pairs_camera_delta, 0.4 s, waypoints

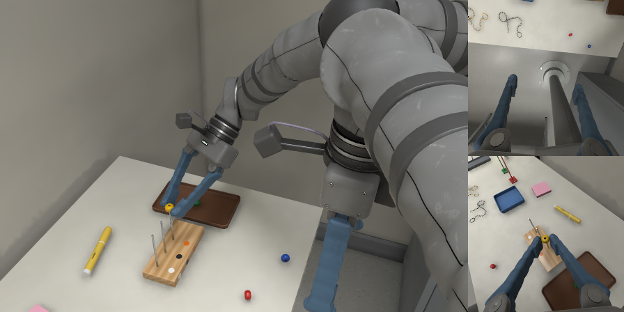R -118 99 866, -54 84 6, -66 -47 59, 16. L 122 122 523, 0 79 62, 42 -56 72, 124. Camera 724, 0 -79 -62

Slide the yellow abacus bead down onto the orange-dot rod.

R: position x=+0 y=+7 z=+5 rotation rx=+0.0 ry=+0.0 rz=+0.1 grip=-7 | L: position x=+0 y=+0 z=+0
